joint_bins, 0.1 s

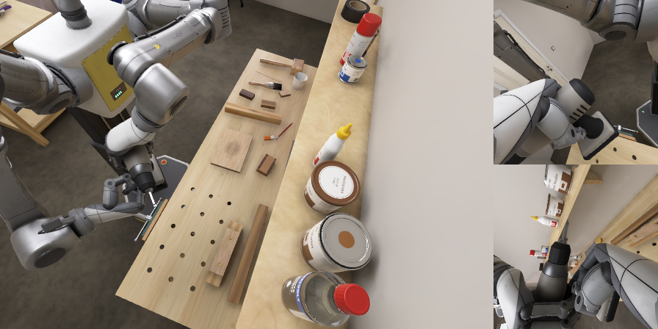R joints 141 53 141 131 63 97 124, 433 -327 527, -11 98 15, 84 18 -51, 0, tips 23 48 87, 18 53 135, 6 47 80, -11 43 71. L joints 114 10 -63 78 134 -71 -44, 400 -294 522, 0 0 -100, 74 68 0, 25, tips 14 -24 133, 28 -65 135, 6 -66 136, -12 -57 130. Torso joints 941. Camera 721 -499 1054, -8 49 -87, 93 34 10

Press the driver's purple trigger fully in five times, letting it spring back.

126 129 130 123 129 129 131 0 128 128 128 128 128 128 128 128 128 128 128 128 128 128 128 128 128 128 128 25 128 128 128 128 128 128 128 128 128 128 128 128 128
